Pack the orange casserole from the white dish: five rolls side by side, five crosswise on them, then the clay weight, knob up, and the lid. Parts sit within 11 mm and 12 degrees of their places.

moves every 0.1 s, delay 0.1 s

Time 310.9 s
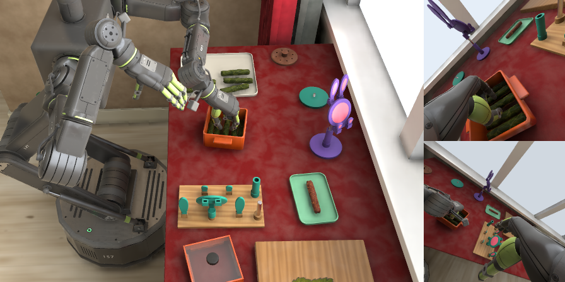C549 R467703464499600500599501488096t515488623i521606624m504606625r487607622l472604602e419697409 L509773503500600500401500514011t515471624i515433625m507455564r490459558l478459552e485722584

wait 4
L499499502
Li500499500
Li501499500
hold
hold
L500484501t500503500i500500501m499501510r500501509l501502508e501488499
L500469503500501500500i499501501m499500507r500501506l500502505
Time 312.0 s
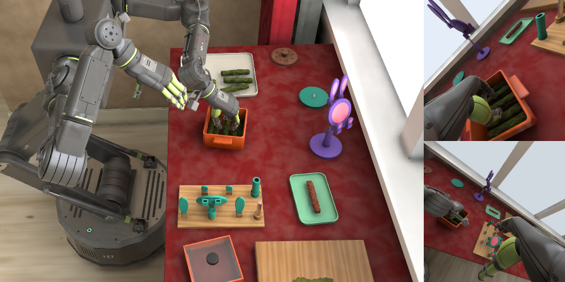C549 R467703464499600500599501488096t515488623i521606624m504606625r487607622l472604602e419697409 L509773503500600500401500514012t515471624i516432625m507456565r490459558l478459552e485721584

L501462515500507500500t500502500m500500506l500501504
L502466529500514500500m500500502r500500502l500500502
L505480543500521500500m500500502
L506496552500527500500m500500502e493502569
L506505555500529500500e486505571
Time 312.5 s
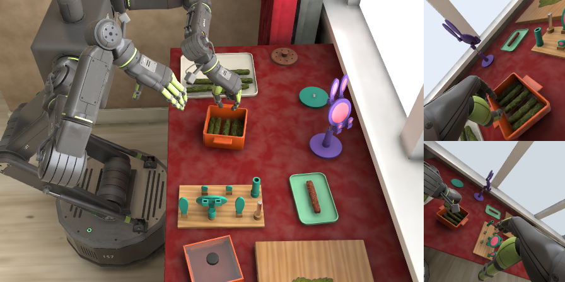C549 R467703464499600500599501488096t515488623i521606624m504606625r487607622l472604602e418697409 L512758517500600500408500538013t515473624i515433626m506456573r490460565l479461559e485715608

L506507554500529500500e480506566
L506508554500529500500
L507508554500529500500
L507509554500529500500
L507508555500529500500
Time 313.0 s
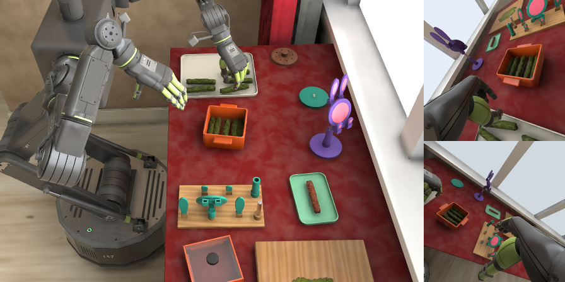C549 R467703464499600500599501488096t515488623i521606624m504606625r487607622l472604602e418697408 L516763547500600500441500581013t515473624i515433626m506456574r490460566l479461559e472719639

L506508554500528500500
L505507551500527500500
L504506540500522500500
L503504527500516500500
L501502514501509500500
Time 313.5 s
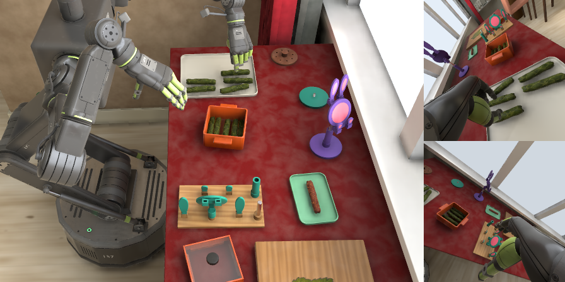C549 R467703464499600500599501488096t515488623i521606624m504606625r487607622l472604602e418697408 L519767572500600499484501599013t515473624i515433626m506456574r490460566l479461559e464724648

hold
hold
L499499500
hold
hold
L500510500500501500500e501500499
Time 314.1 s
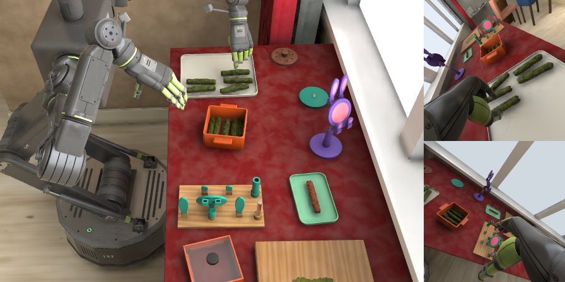C549 R467703464499600500599501488096t515488623i521606624m504606625r487607622l472604602e418697408 L519767575500600500489500599013t515473624i515433626m506456574r490460566l479461559e464724648

L500521499500502500500
L500523499
L499519500
L499510501
hold
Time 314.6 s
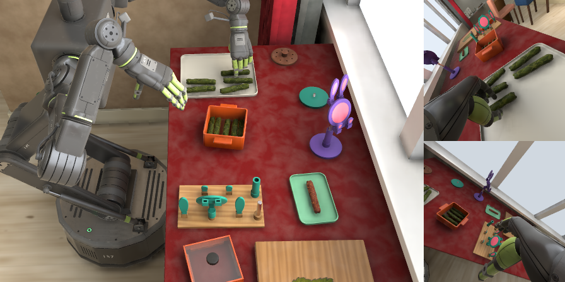C549 R467703464499600500599501488096t515488623i521606624m504606625r487607622l472604602e418697408 L519777574499600500491500600013t515473624i515433626m506456574r490460566l479461559e464727647

hold
Lt500495500i500506500
hold
Li500506500
Lt500500499
Lt500496499i501507498m500500499r500499499
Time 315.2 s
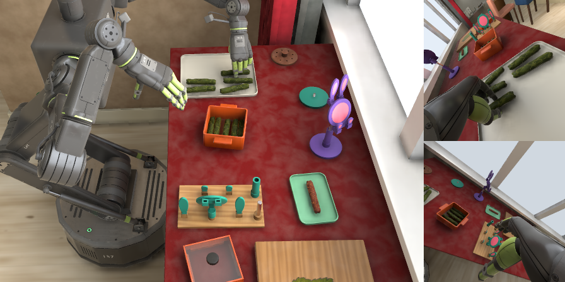C549 R467703464499600500599501488096t515488623i521606624m504606625r487607622l472604602e418697408 L519777574500600500491500600008t515470625i515437626m506456574r490460566l479461559e464727647

Lt501493498i502509497m500500497r500500497l501500497
Li501507497
Lt501491498i501506498m500500497r500500497
Lm500500497r500500497l500500498
Lm500500497l500500498
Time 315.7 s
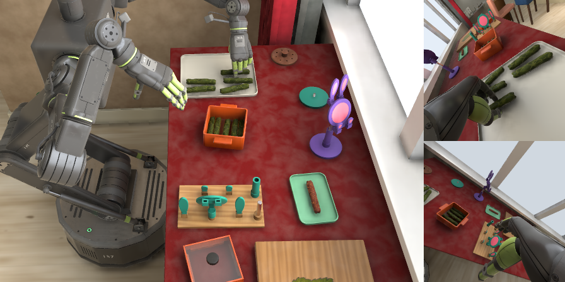C549 R467703464499600500599501488096t515488623i521606624m504606625r487607622l472604602e418697408 L519777574500600500491500600006t515469624i516440625m506456571r490460562l479461556e464727647

Lm500500497r500500497l500500498
L499497500
L498485496499501499500t501494498m500500497r500499498l500499498
L498473488498502499500
L495472469495503500500
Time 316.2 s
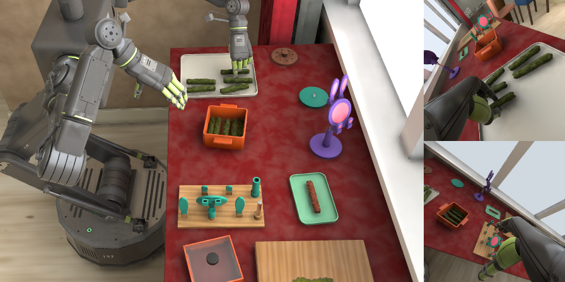C549 R467703464499600500599501488096t515488623i521606624m504606625r487607622l472604602e418697408 L519773573501600499492501600005t515468624i516440625m507456566r490460559l479460553e465725647

L492477450493504500500m500499498r500499499l500499499
L491480442492505500500e519498476
L491481441491505499500
L491483441491505500500
L491486441491505500500
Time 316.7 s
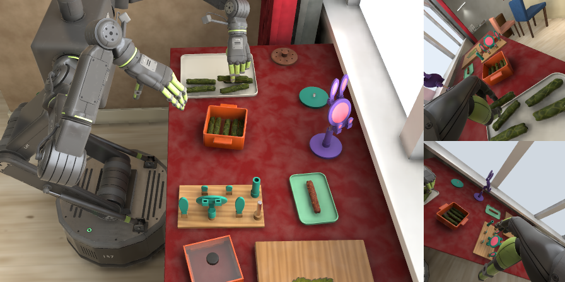C549 R467703464499600500599501488096t515488623i521606624m504606625r487607622l472604602e418697408 L515762544500599485500515599005t516468624i516440625m507455564r490459558l478459552e475725633

L491490441490505500500e517507463
L491494440490506500500e515507461
L491498441491505500500e513509458
L491502444491505500500e509513458
L493502456492504500500
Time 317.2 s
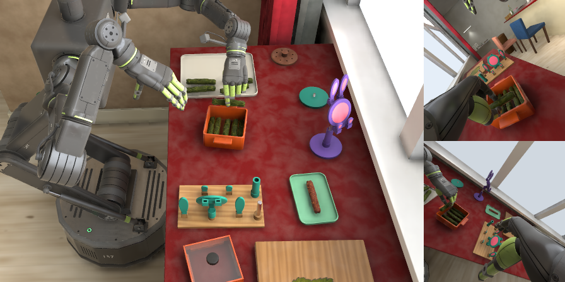C549 R467703464499600500599501488096t515488623i521606624m504606625r487607622l472604602e418697408 L511758510496595469510531595005t516468624i516440625m507455564r490459558l478459552e483730611

L495501469495502500500
L497500485497501500500
L498500496
hold
L499499501
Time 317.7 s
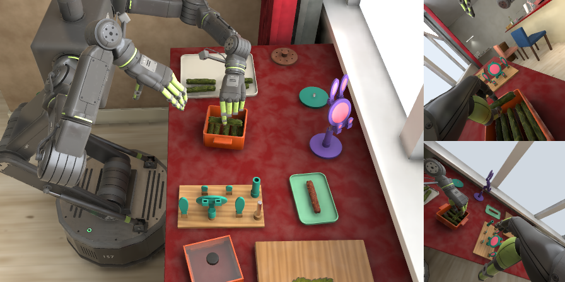C549 R467703464499600500599501488096t515488623i521606624m504606625r487607622l472604602e418697408 L509759498495593463513537592005t516468624i516440625m507455564r490459558l478459552e483733604

hold
hold
L498507501
L497516500499501500500
L497519498
L498518496499500500500
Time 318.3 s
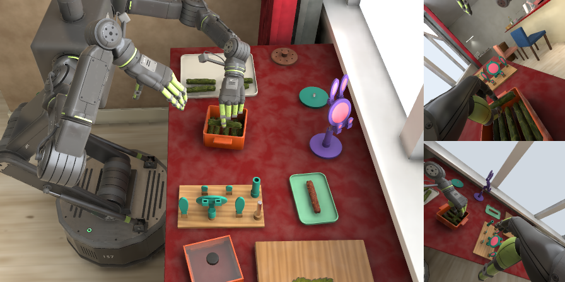C549 R467703464499600500599501488096t515488623i521606624m504606625r487607622l472604602e418697408 L508764497494592462514538591005t516468624i516440625m507455564r490459558l478459552e482737603

L498516497
L499513499t500496499i500505499r500499500
L499506500499500500500t500499500i500502500
L499501501t500501500i500499500r500501500
L499499501t500503500i500497500r500501500
